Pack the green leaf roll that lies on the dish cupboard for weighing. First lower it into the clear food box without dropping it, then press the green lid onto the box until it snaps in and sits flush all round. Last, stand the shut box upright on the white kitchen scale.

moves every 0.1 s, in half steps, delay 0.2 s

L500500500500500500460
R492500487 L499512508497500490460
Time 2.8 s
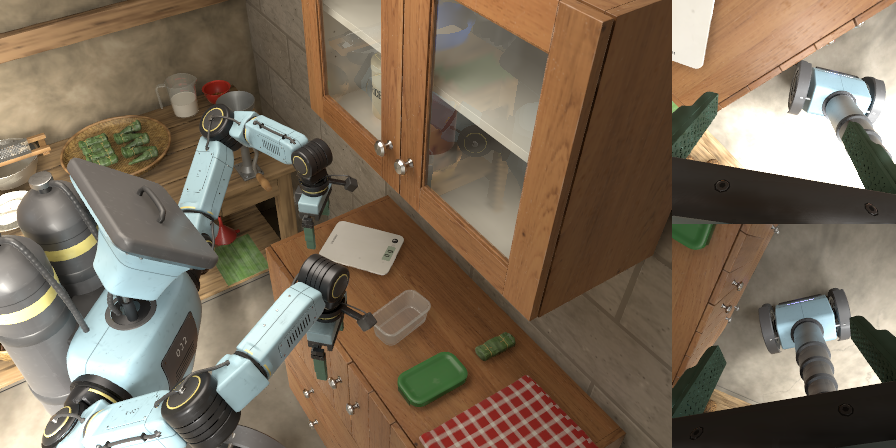C543 R486772440500600500474500403110e438728384 L477775533500600500474500403110e421732581

R480500468 L498528520493498477460
R475500460 L498538522493498471469e471600549
R478500466 L500538520495498472500e459568533
R485500470 L502536518495498476500e438522517
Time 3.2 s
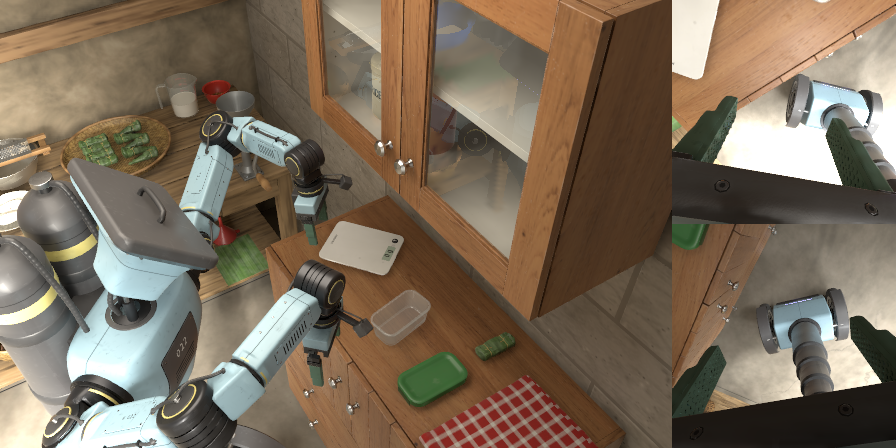C543 R484772435500600500474500403110e437728380 L477779535511599496475499403072e418740586

R487500477 L501542524495496476500e416492505
L504558532493494471500
L514570533492492465500
L529580527492492465500
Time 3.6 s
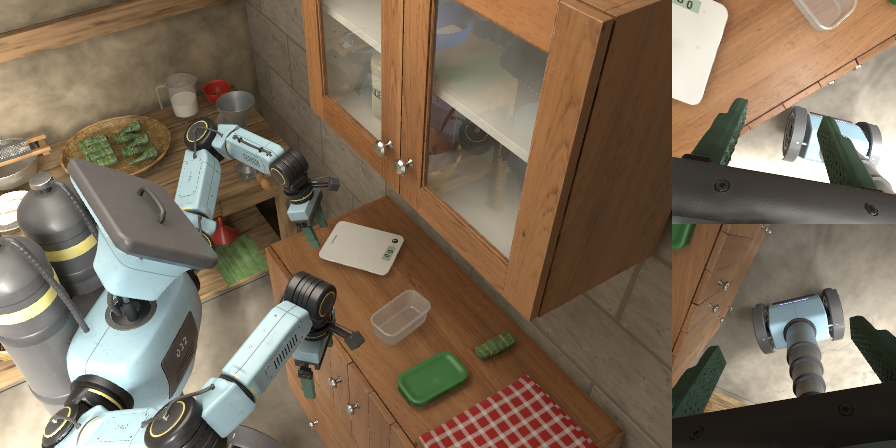C543 R481772430500600500474500403110e435728372 L477788540530595493477500403062e406748590

R502500498 L548580515492490467500
R502500498 L568572496494490466500
L584562479496488468500
L595548465497488474500
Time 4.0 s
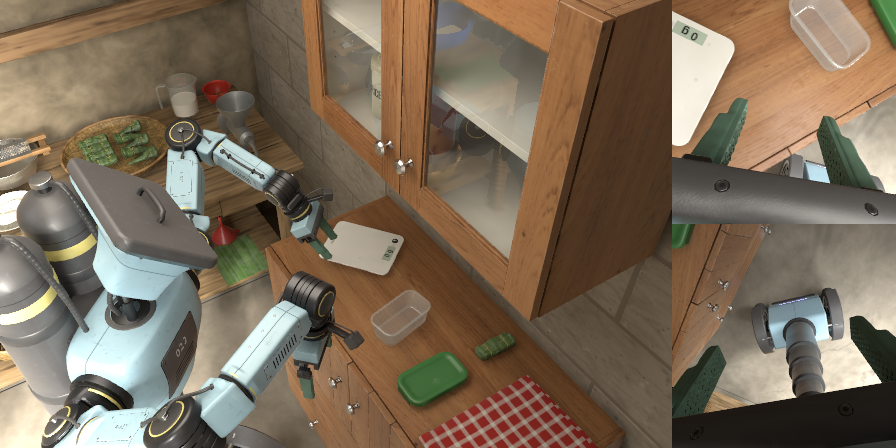C543 R480772430500600500474500403110e434728372 L485805545554584491484500401062e393748590

L600536457497486476500
L599526453498486480500
L599518449498486484500
L599512447500484486500
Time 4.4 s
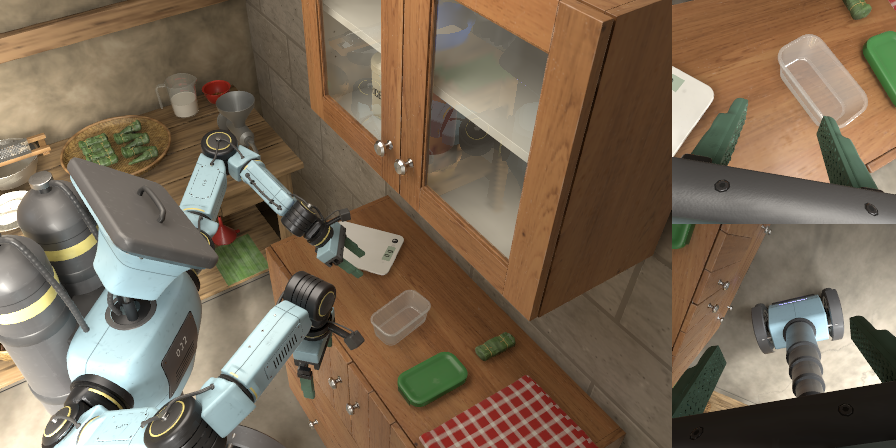C543 R481772430500600500474500403110e434728372 L505814537570572495493500400062e412759592

L596508443501484488500
L596504441501484492500
L594502443500484496500
L594504443500482498500e598556419
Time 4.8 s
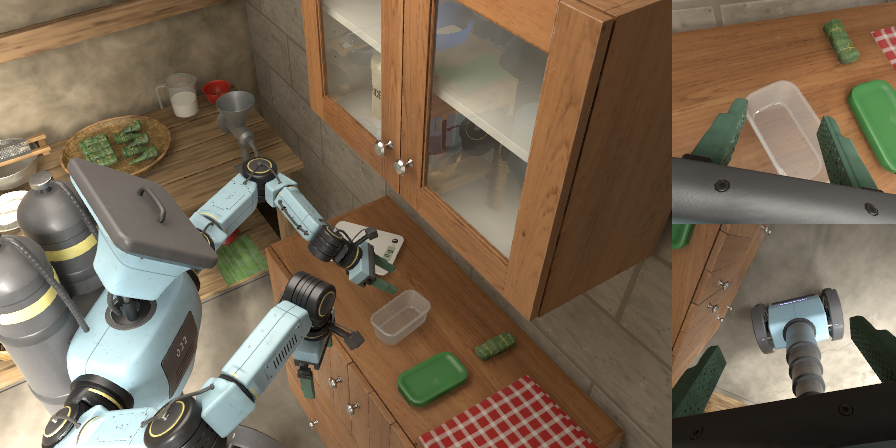C543 R481772430500600500474500403110e434728372 L526816526576565502503500400062e436777586

L594504443500482500500e593540411
L592504441500482500500
L590506442500482502500
L590506442500482504500
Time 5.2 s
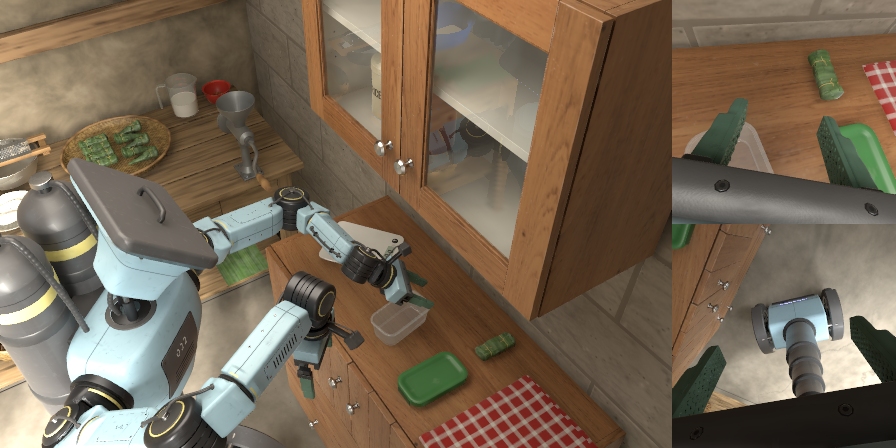C543 R481772430500600500474500403110e434728372 L546817514576564511515500401062e457790569

L588504442499484506500
L585506446499484506500
L573506454498484504500
L556504464498488504500
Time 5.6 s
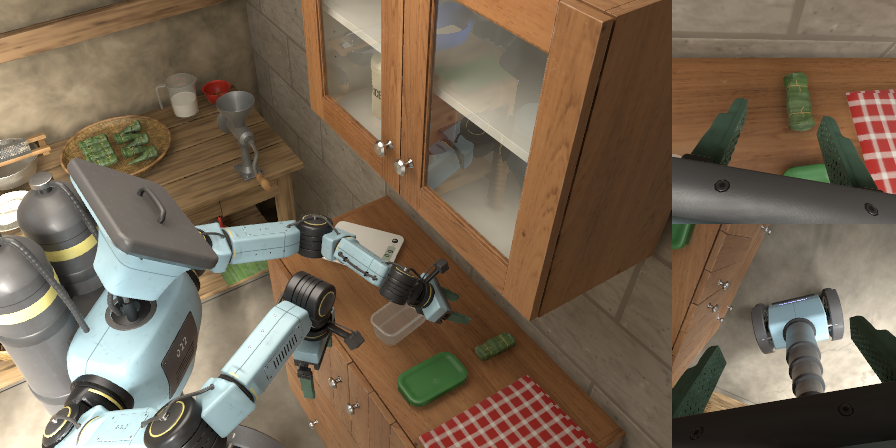C543 R481772430500600500474500403110e434728372 L565817502572566520526500404062e473793546

L536504476498492502500
L515504488498496502500
hold
hold
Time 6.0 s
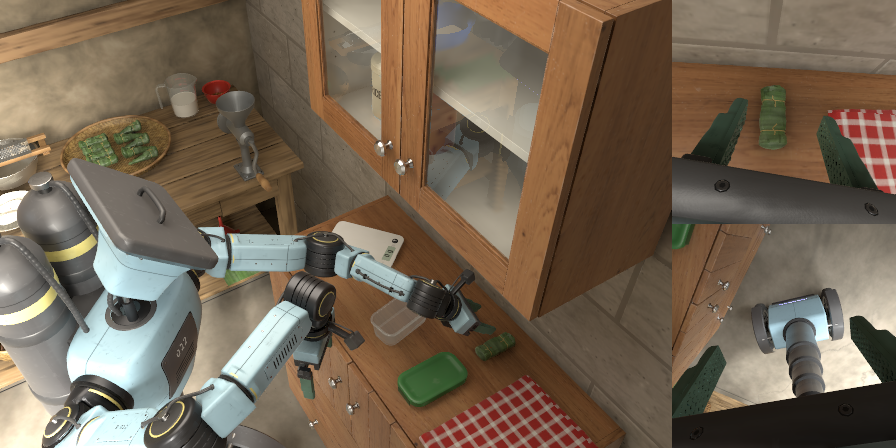C543 R481772430500600500474500403110e434728372 L576818495569568525534500406062e479791527

hold
hold
hold
L500504502
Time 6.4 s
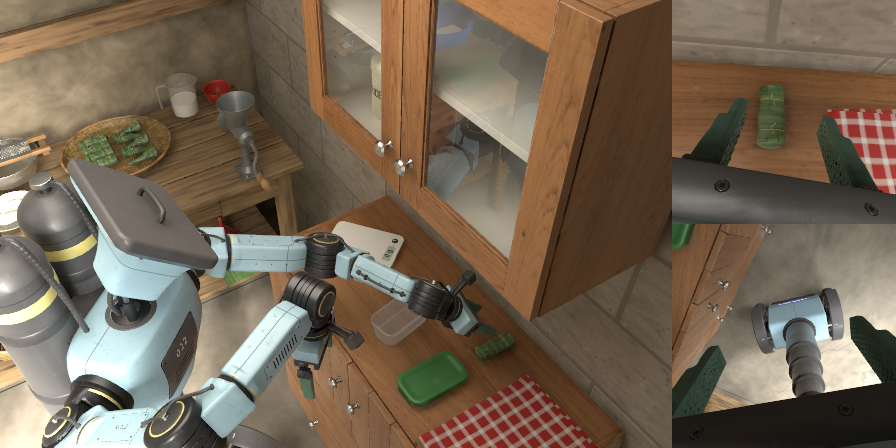C543 R481772430500600500474500403110e434728372 L576818495569568525534500406062e480790526

hold
hold
hold
R500504500 L500504500
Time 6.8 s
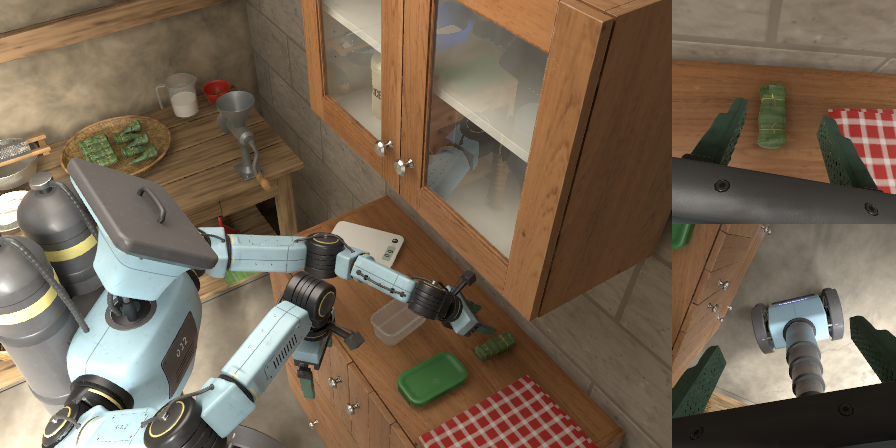C543 R481772430500600500474500403110e434728372 L576819495569568525534500406062e480791526

R500516500e500514500 L500516500e500510502
R500532500e498530500 L500532498e500526502
R500546500e500544500 L500546500e500542502
R500550500e502548498 L500552500e500548500
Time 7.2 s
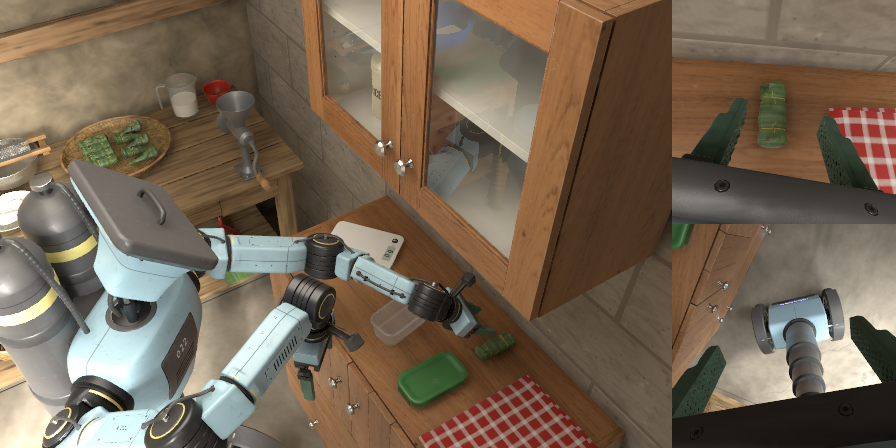C543 R481774430500600500474500403110e435729372 L576821495569568525534500406062e480791527

R500550500e502546498 L500550500e500546500
R500540500e500540500 L500540500e500540500
R500524500e496532502 L500524500e502532502
hold
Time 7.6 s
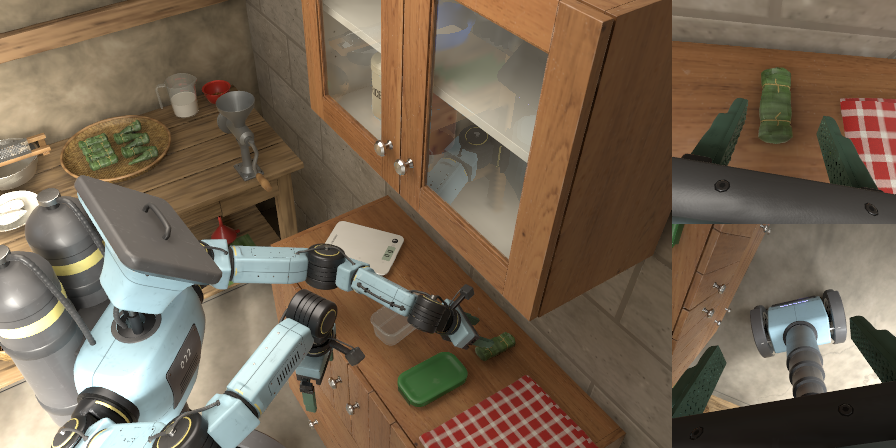C543 R481785430500600500474500403110e435738372 L576832495569568525534500406062e479801527

hold
hold
hold
L500502500
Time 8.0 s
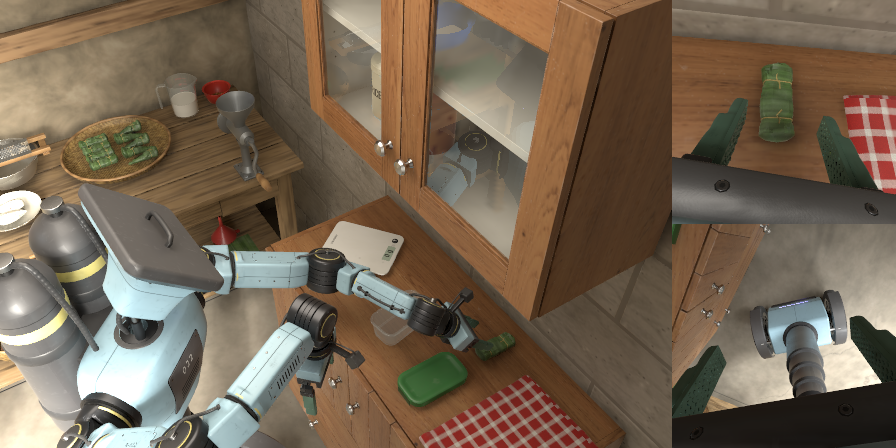C543 R481786430500600500474500403110e434742372 L576833495569568525534500406062e480805527

L504506502500500500497
L515518508
L528532515
L536546518500502500500
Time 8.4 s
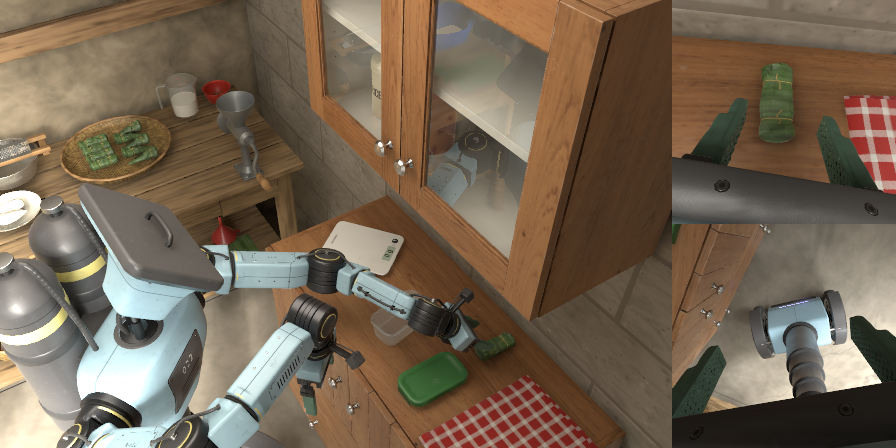C543 R481787430500600500474500403110e434742372 L577834495569568525534500406062e480805527

L536552516
L532552513
L525544509500502500497
L519534506
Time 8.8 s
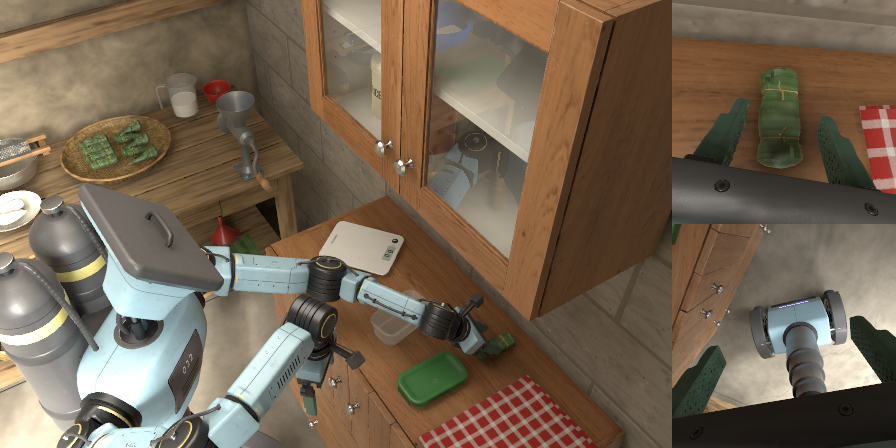C543 R481787430500600500474500403110e434742372 L584844499569569524533500406059e480807521

L512522503500500498497
hold
hold
hold
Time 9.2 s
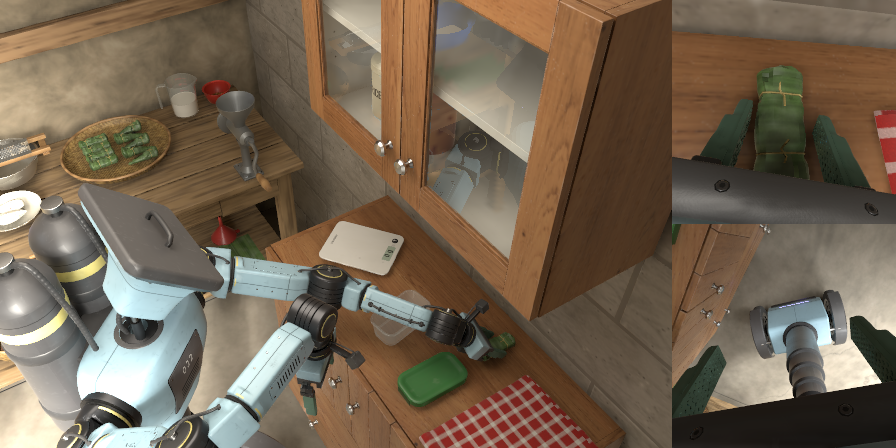C543 R481787430500600500474500403110e434742372 L588851500569568524533499406054e480807515

hold
hold
L500500500500500500497
hold
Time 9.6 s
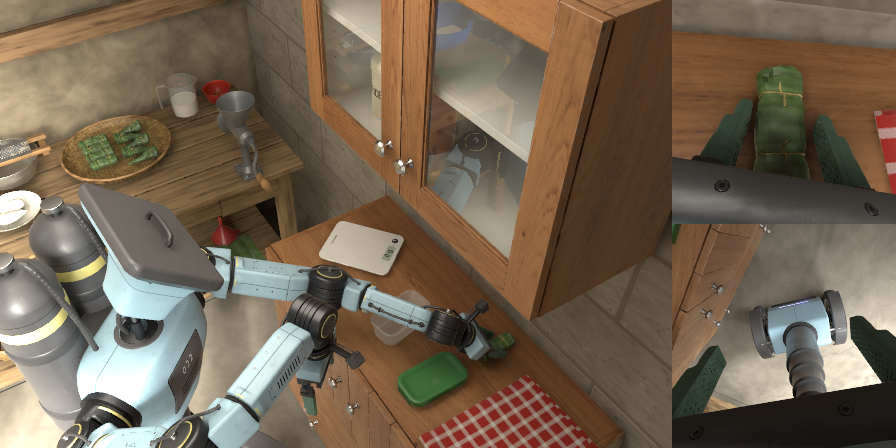C543 R481787430500600500474500403110e434742372 L587851500569568524533499406054e480807514

L500498500
hold
hold
hold
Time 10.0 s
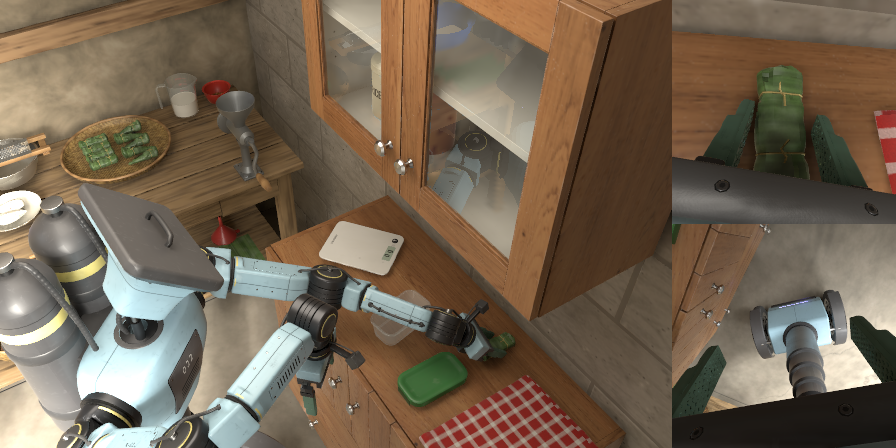C543 R481787430500600500474500403110e434742372 L587851500569568524533499406051e480807514

hold
hold
L500500500500500500497
hold
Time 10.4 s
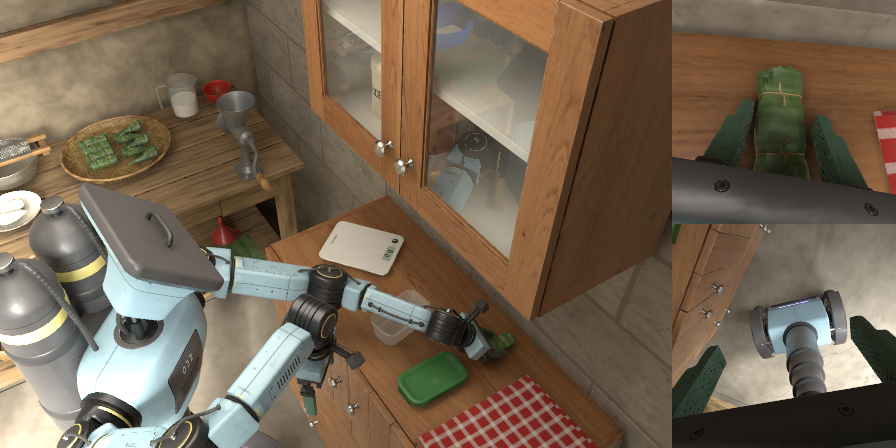C543 R481787430500600500474500403110e434742372 L587851500569568524533499406051e480807514

L500500500500500500497
hold
L500500500500500500497
hold
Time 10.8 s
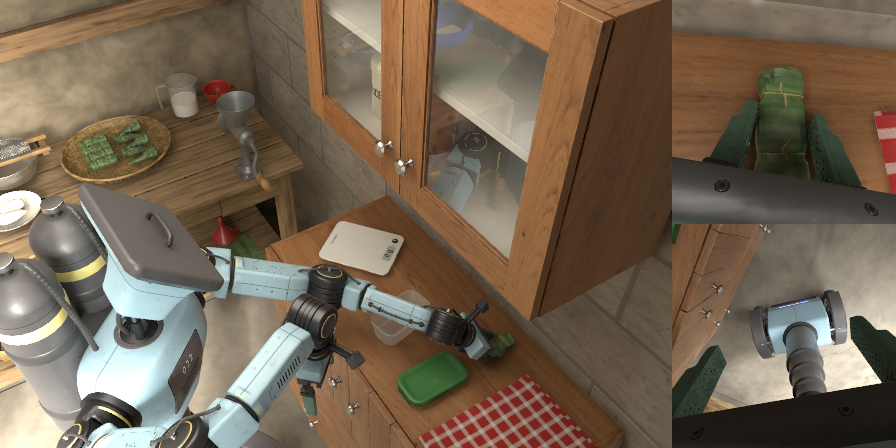C543 R481787430500600500474500403110e434742372 L587850500569568524533499406045e480807514

L500492500500500500497
L498472500
L492446503500496500500
L479424508500490500497
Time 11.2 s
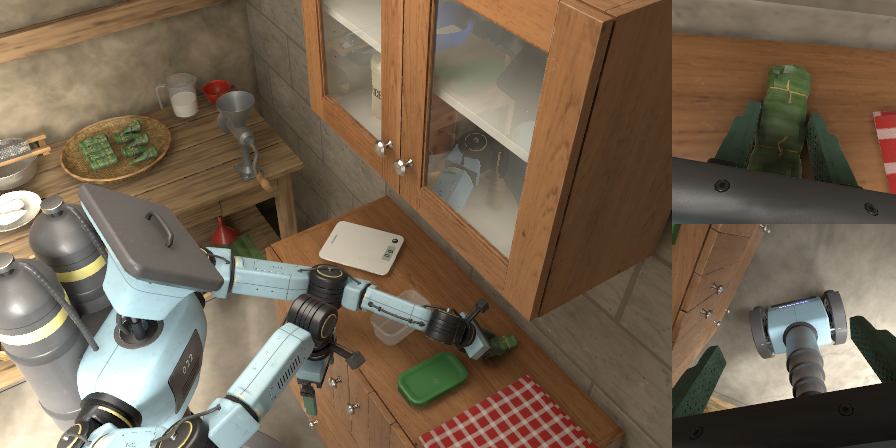C543 R481787430500600500474500403110e434743372 L587849500569568524533499406041e480807515

L457420513500486500500e500480554
L432434522500484500500e492490575
L410456526500484500497
L399478529500484500500
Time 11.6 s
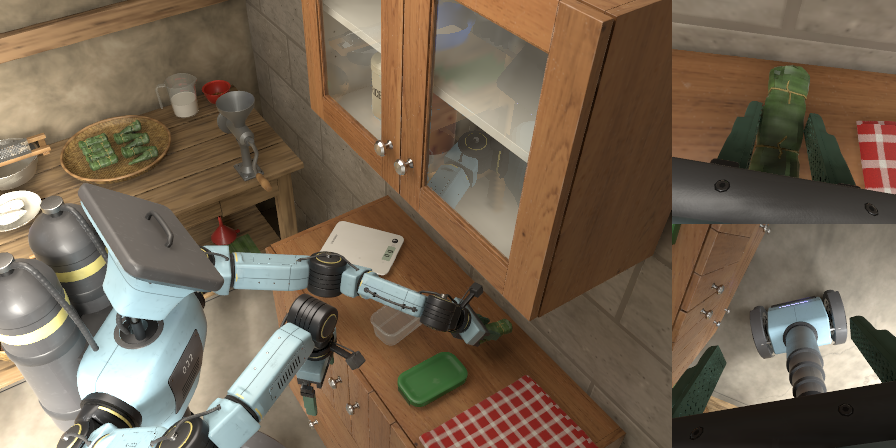C543 R481787430500600500474500403110e434742372 L581834502567568529540500408039e481804522

L395492530500482500500
L393500530498482500500
L393502530498484500497e469508566
L391502532500484502500
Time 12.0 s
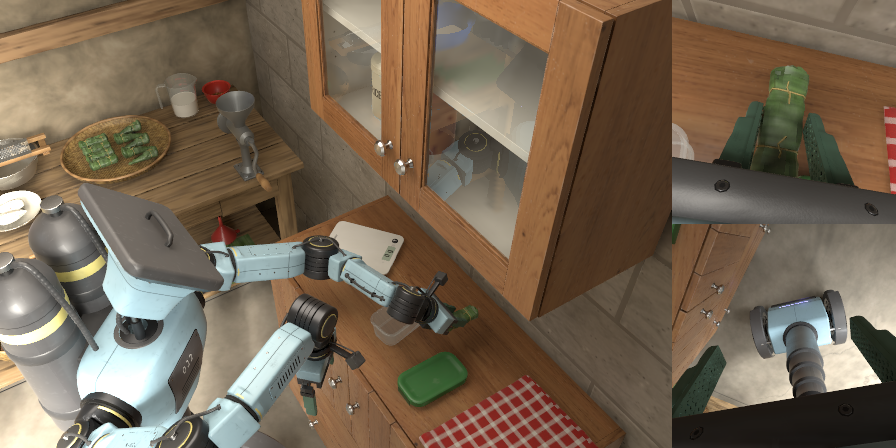C543 R481787430500600500474500403110e434742372 L559829508564568537550499414037e476806540

L395502530500482502500
L400504527500484502500
L412502524498486500500
L432502520500488500500e483486532
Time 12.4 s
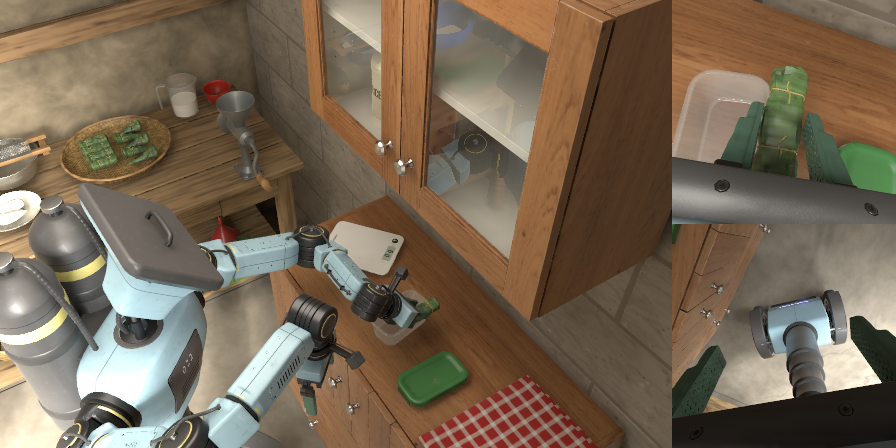C543 R481787430500600500474500403110e434742372 L537829514559568544560499420036e469808552

L455502513500492502500e493466527
L479502506500496502500
hold
R500500500
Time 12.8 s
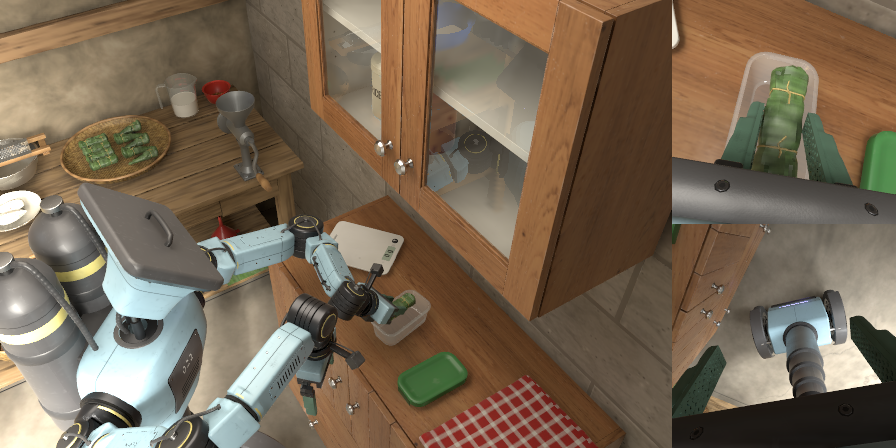C543 R481787430500600500474500403110e434742372 L524829518556568547565499424035e466806559

hold
L507502505498500502500
L518506518495500507500
L525522523491498511500
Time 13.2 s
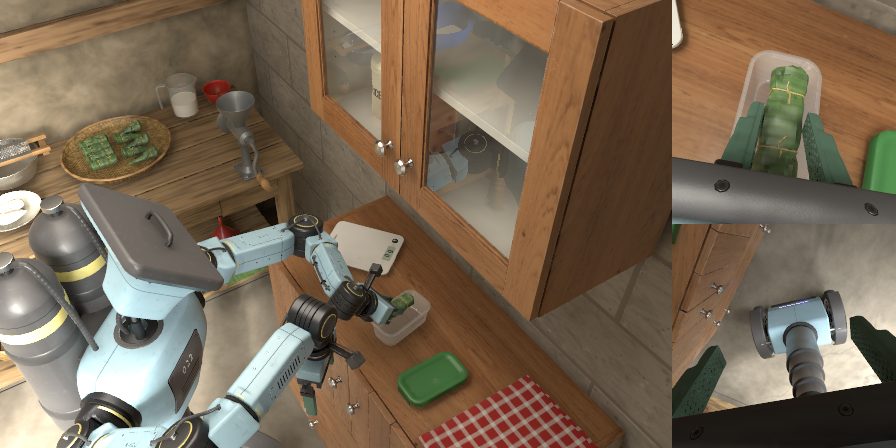C543 R481787430500600500474500403110e434742372 L524829518556568547565499424035e466805559

L520550518488500515500
L509568509488500515500
L502568504493500509500
L500558500496500504500
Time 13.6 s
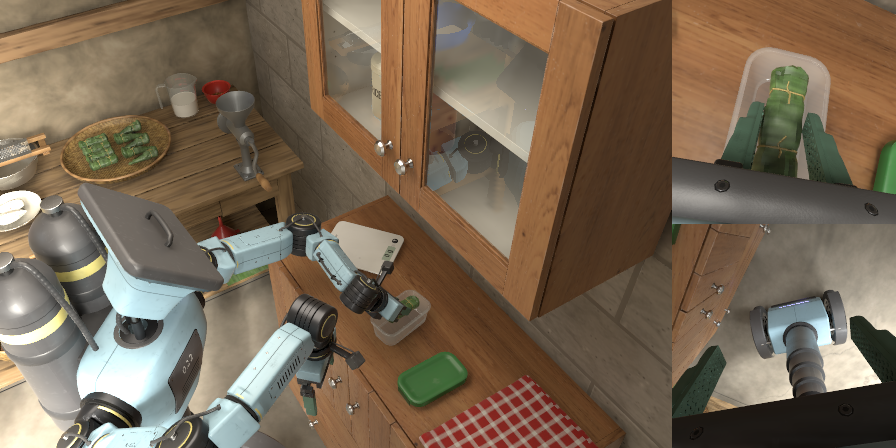C543 R481787430500600500474500403110e434742372 L528837521549576542566500425036e464806561

L500544498
L500528498
L500512500
hold
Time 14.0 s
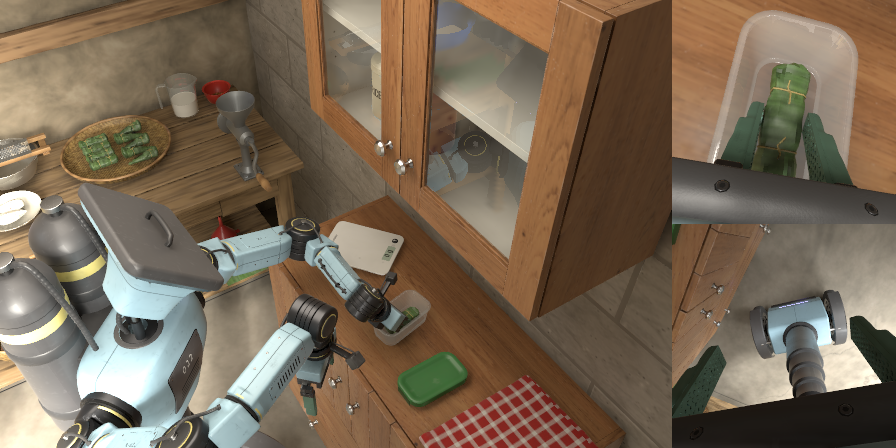C543 R481787430500600500474500403110e434742372 L528848522546579540566500425036e462810561

hold
L500504502500500500507
hold
hold
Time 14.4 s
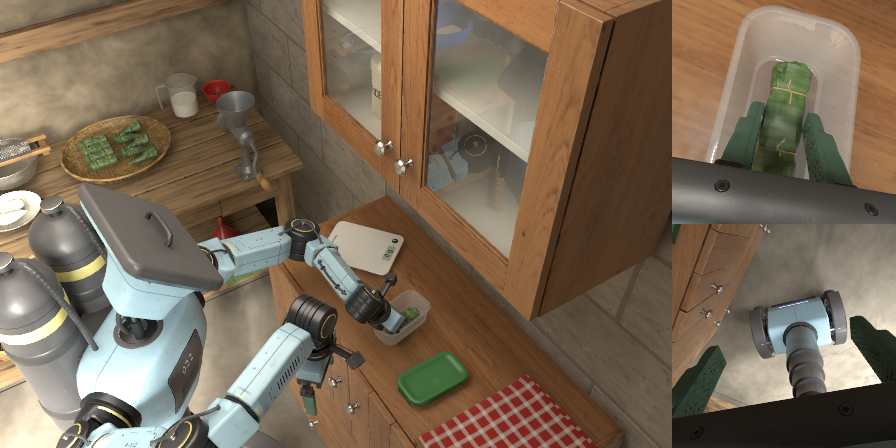C543 R481787430500600500474500403110e434742372 L528849521546579540566500425038e462811561

L498500500
L498492500
L500478500
L502460500e506476503
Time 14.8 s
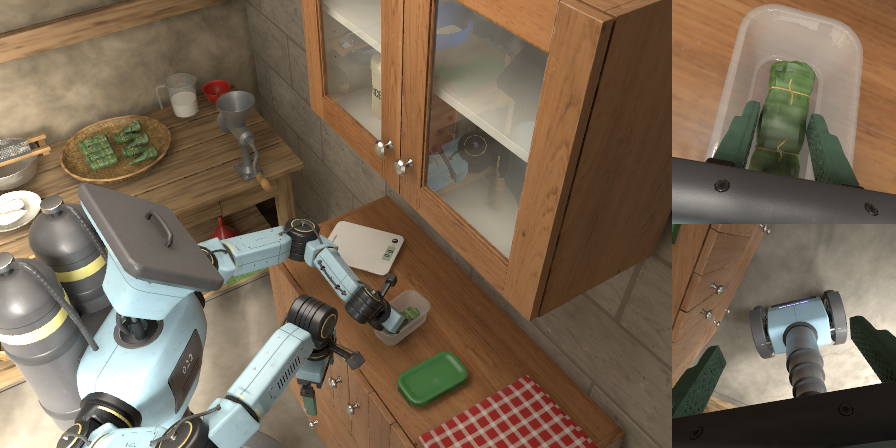C543 R481787430500600500474500403110e434742372 L528849522546579540566500425043e462811562

L500442500e508470503
L500434500
L500438498
L500454500
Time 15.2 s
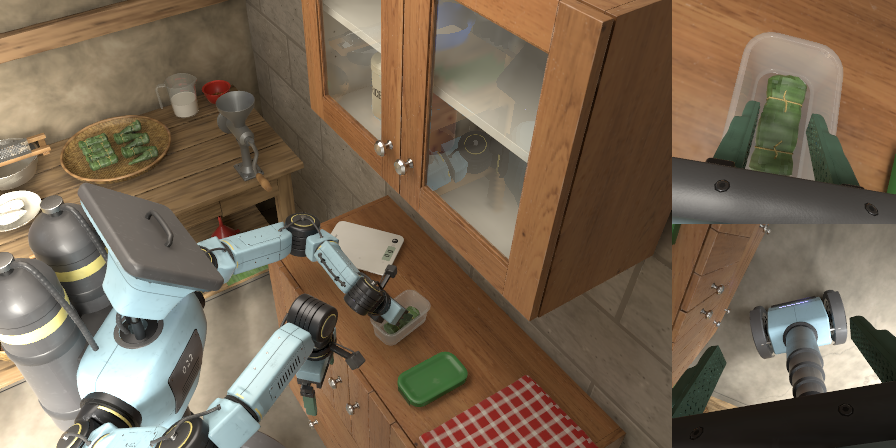C543 R481787430500600500474500403110e434742372 L528839522546579540566500425043e463807562

L500478500
hold
hold
L504502479498502502540
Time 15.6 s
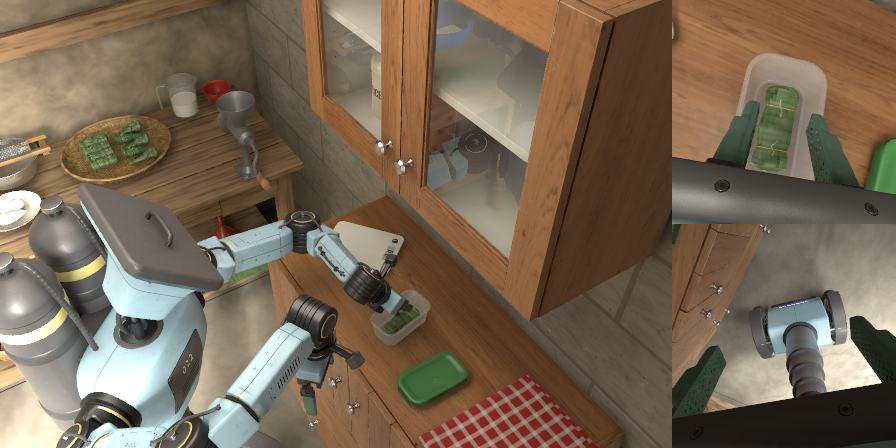C543 R481787430500600500474500403110e434742372 L528832522546579540566500425043e464804562

L507504455495504507540
L513504432491506511540
L515506418489510513540
L516506410489510513535e538488439
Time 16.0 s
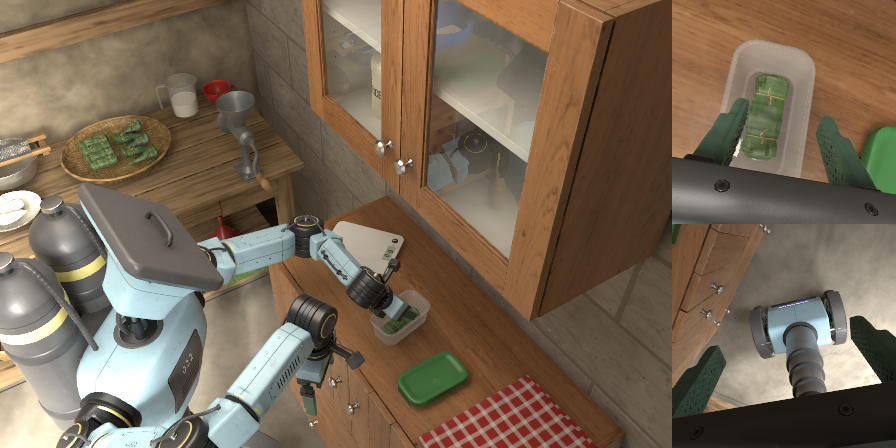C543 R481787430500600500474500403110e434742372 L529832515544582537564500423068e467805558

L515508404490510515500e537478435
L515506402488512515500e535472434
L515506402488512515500e530480430
L516506408490510515500e526490425
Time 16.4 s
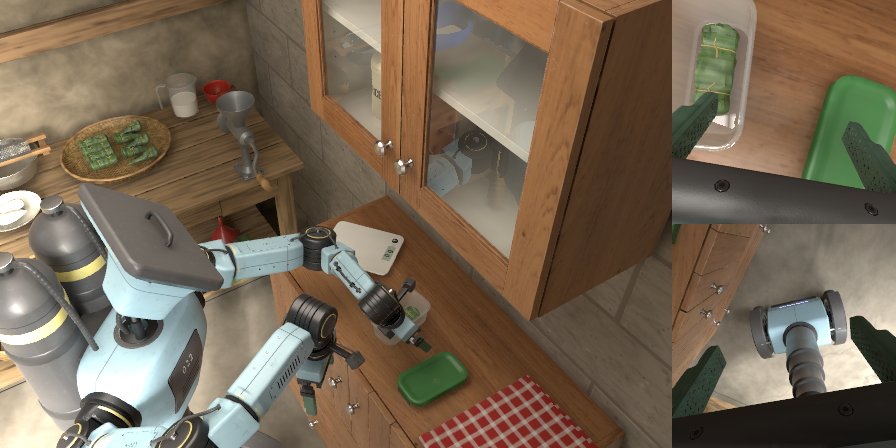C543 R481787430500600500474500403110e434742372 L533834496537589527558501419110e475803545

L513506416491510513500e519496432
L511504434491508511500
L507502453495504507500
L503500475496502504500
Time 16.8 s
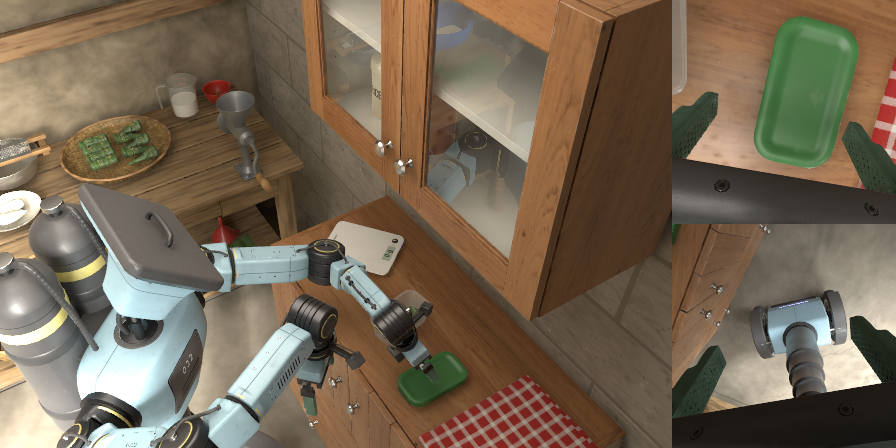C543 R481787430500600500474500403110e434742372 L536835477529594518552500414110e480800529

L501500492
hold
hold
L511522507
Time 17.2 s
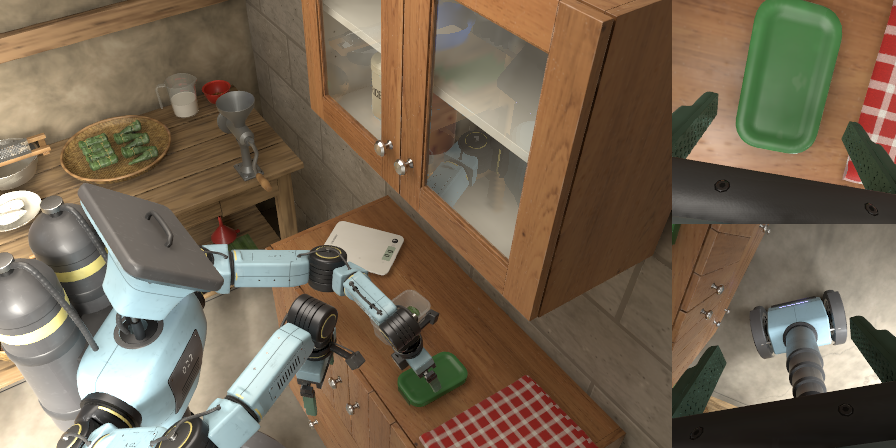C543 R481787430500600500474500403110e434742372 L536835472526595515551500414110e481800524

L523546511
L528564517
L528566515
L521556512
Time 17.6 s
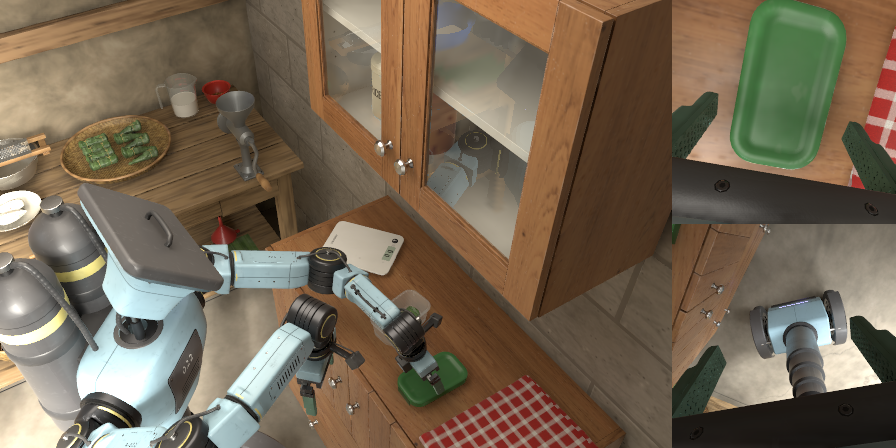C543 R481787430500600500474500403110e434742372 L540841474526595515551500414110e481802524

L515540508
L507522505
hold
hold
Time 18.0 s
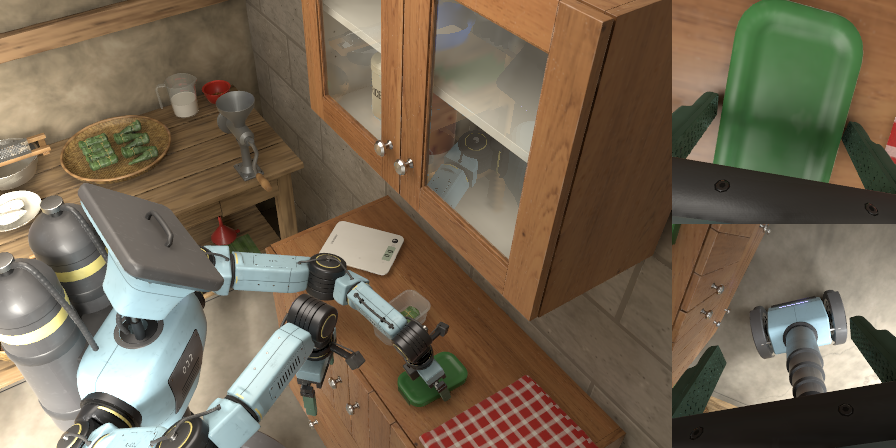C543 R481787430500600500474500403110e434742372 L544852476526595515551500414110e480806523

hold
L500500502500500500460
L500500500500500500460
L500500500500500500460
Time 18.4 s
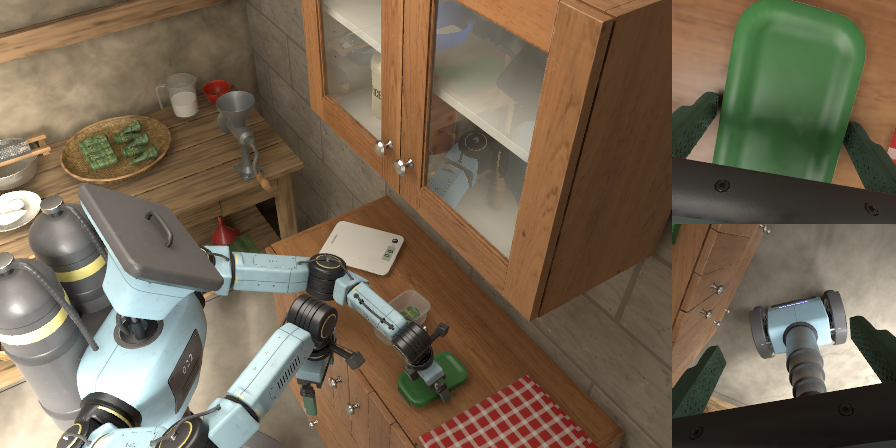C543 R481787430500600500474500403110e434742372 L544853476526595515551500414109e480807523

L500500500500500500490
L500488500500500500490
L500468500500500498490
L497444508500498498500
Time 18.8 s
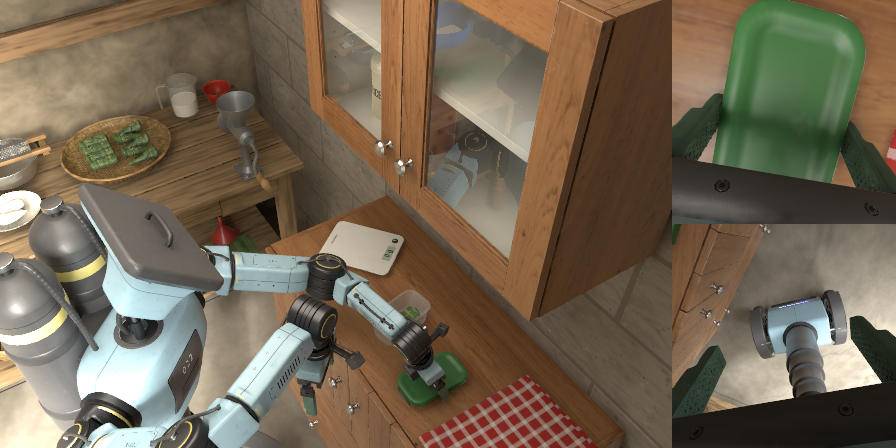C543 R481787430500600500474500403110e434742372 L544852476526595515551500414097e480807523

L492426519498494496500e505462526
L484422538497490494500e499466544
L475432563497490494500
L467454582498490496500
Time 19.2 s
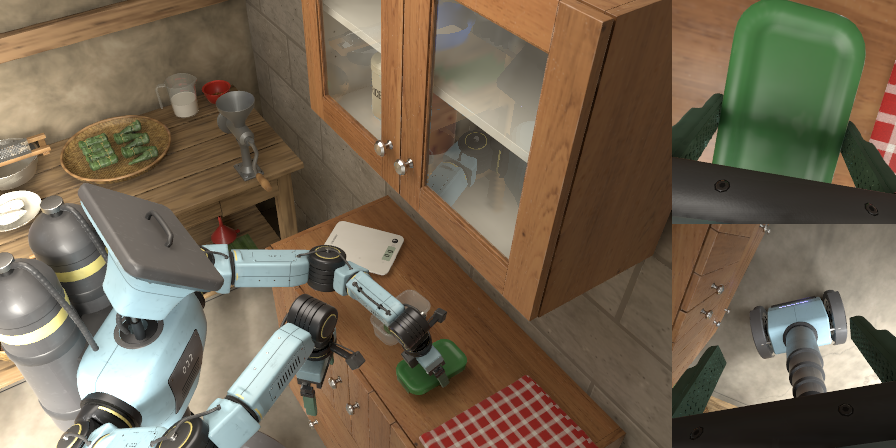C543 R481787430500600500474500403110e434742372 L543840479528595515553498415097e480802526

L464476593498490496500
L461490597497490494500
L461498599497490494500
L462500595497490494500
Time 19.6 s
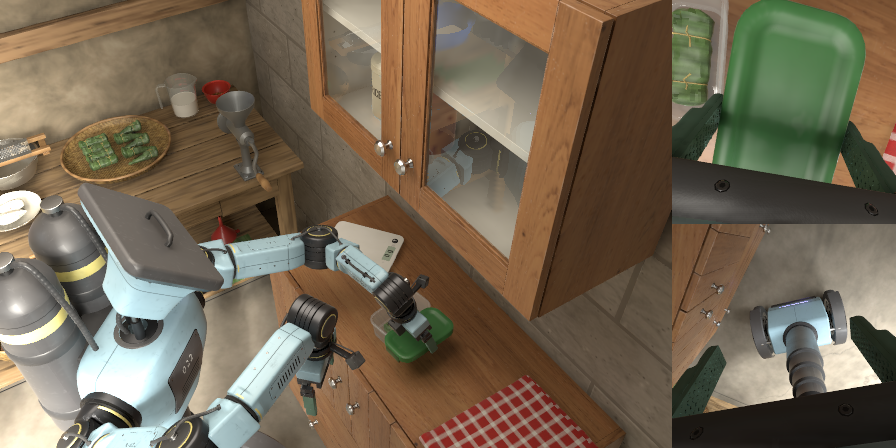C543 R481787430500600500474500403110e434742372 L536831497531594516559494419097e476800543

L465502584498490496500
L471506566498492496500
L483518542e468494540
L492520521
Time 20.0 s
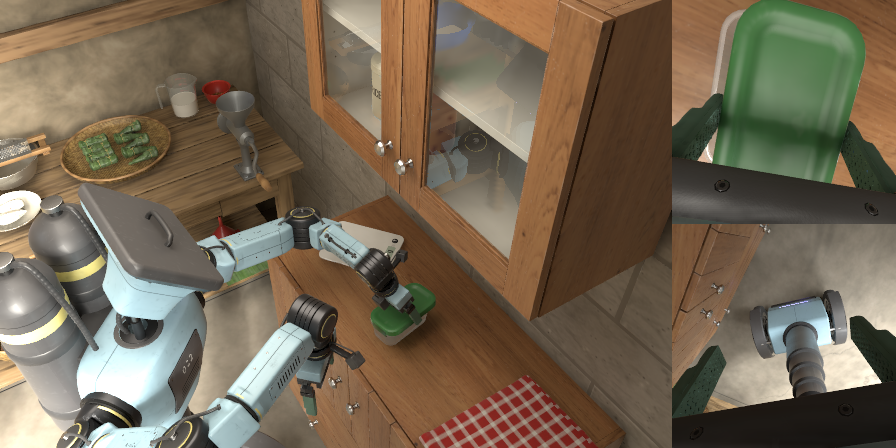C543 R481787430500600500474500403110e434742372 L528831516534592516564489424097e465800562

L499510508
hold
hold
L500500498
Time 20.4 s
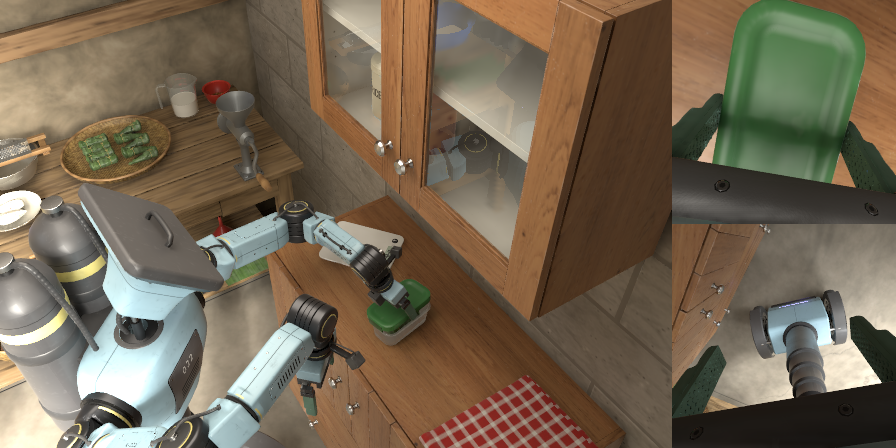C543 R481787430500600500474500403110e434743372 L526834520535592516565489425097e461800567

hold
hold
hold
hold
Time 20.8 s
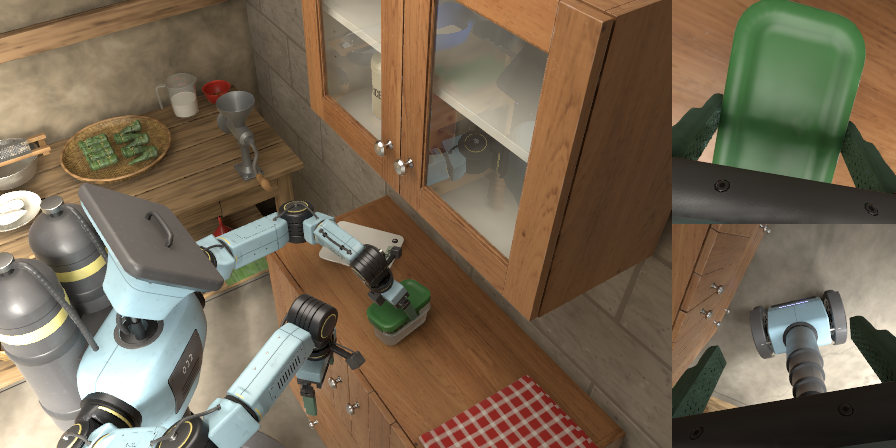C543 R481787430500600500474500403110e434743372 L526834520535592516565489425097e461800567

L500504500
L500508502500500498500
L500518504
L500522502
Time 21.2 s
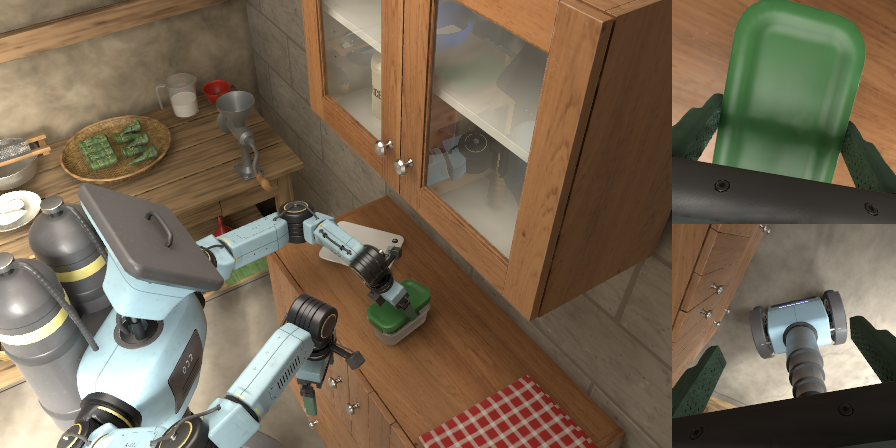C543 R481787430500600500474500403110e434743372 L526834520535592516565489425097e461800567

L502516504
L507508505
L507508505496500504500
L504512502491500511500
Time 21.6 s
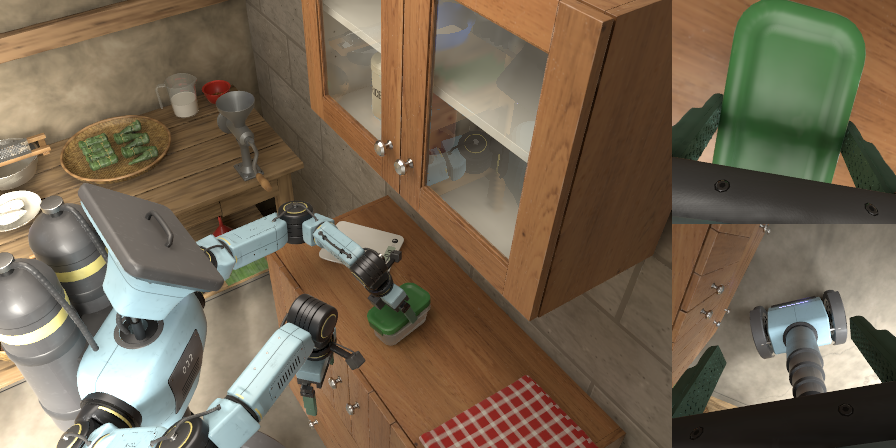C543 R481787430500600500474500403110e434743372 L527838521536592516565488425097e460801568

L506510497
L505506493
L503504494504500504500
L502504498509500509500
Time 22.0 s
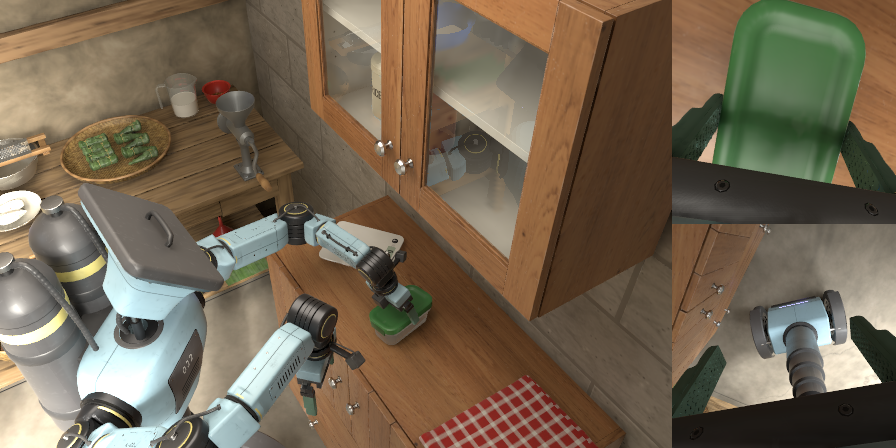C543 R481787430500600500474500403110e434743372 L528840521531594512565488425097e460801567

L502506500511500511500
L500508498511500509500
hold
L500502500502500502500
